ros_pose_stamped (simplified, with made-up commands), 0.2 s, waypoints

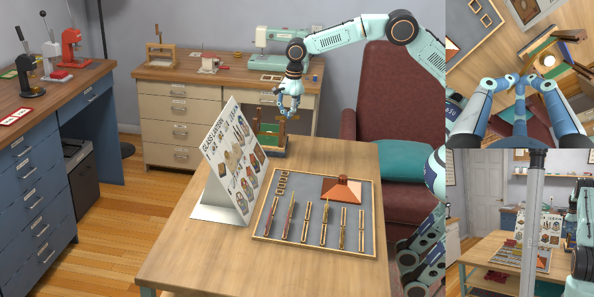R 621 -12 1048, 5 1 -100, 36 -93 1, 1, tips 0 -9 147, 4 6 146, -7 5 144. Base. Camera 560 1626 1780, 17 -86 -48, -98 -19 0
pose: {position: {x: 0.6212, y: -0.0125, z: 1.0483}, orientation: {x: 0.983, y: 0.183, z: 0.025, w: 0.000}}
gripper: {position: 0.0008}
thumb: {thumb_x: 0.0000, thumb_y: -0.0092, thumb_z: 0.1466}
index: {index_x: 0.0039, index_y: 0.0057, index_z: 0.1456}
middle: {middle_x: -0.0072, middle_y: 0.0053, middle_z: 0.1443}
base: {forward: 0.0000, left: 0.0000, turn_left: 0.000}

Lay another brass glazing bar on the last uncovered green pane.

pose: {position: {x: 0.6460, y: -0.0559, z: 1.0503}, orientation: {x: 0.993, y: 0.117, z: 0.031, w: 0.003}}
gripper: {position: 0.0000}
thumb: {thumb_x: 0.0000, thumb_y: 0.0037, thumb_z: 0.1396}
index: {index_x: -0.0088, index_y: -0.0059, index_z: 0.1356}
middle: {middle_x: 0.0044, middle_y: -0.0020, middle_z: 0.1368}
base: {forward: -0.0001, left: 0.0000, turn_left: 0.000}
